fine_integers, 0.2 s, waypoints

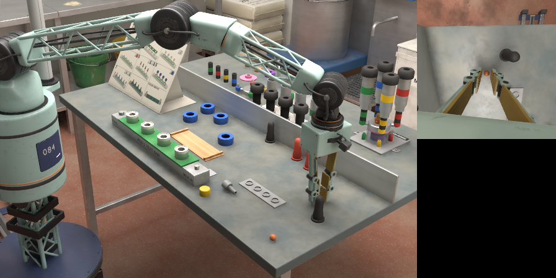R 1111 40 30, 0 0 -100, -62 -79 0, 28. Base. Camera 1355 -1316 939, -36 80 -47, 91 41 0
111137,4023,3037,-29651,10289,-31,2780,0,0,0

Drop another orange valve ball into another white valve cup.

111125,4027,3026,-29647,10286,-39,1385,3,0,0
